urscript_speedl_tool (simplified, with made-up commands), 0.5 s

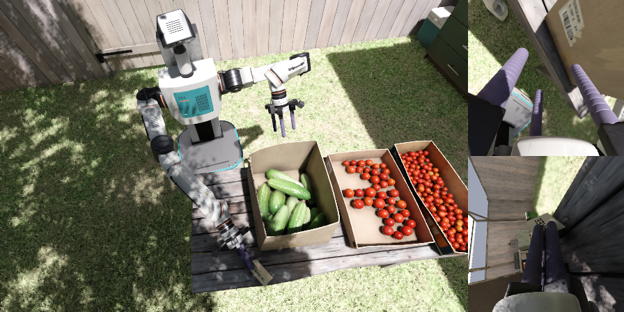R -19 953 132, 53 33 -78, -78 54 -30, 9. L 158 840 682, 16 87 -47, -19 -45 -88, 81. Camera 998, -7 83 55, 100 9 0

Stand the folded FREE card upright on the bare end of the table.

right: speedl(in_tool([-0.003, 0.025, -0.104, 0.00, 0.00, 0.00]), a=5)
right: rq_move(238)
left: speedl(in_tool([0.000, 0.000, 0.000, 0.00, 0.00, 0.00]), a=5)
left: rq_move(76)
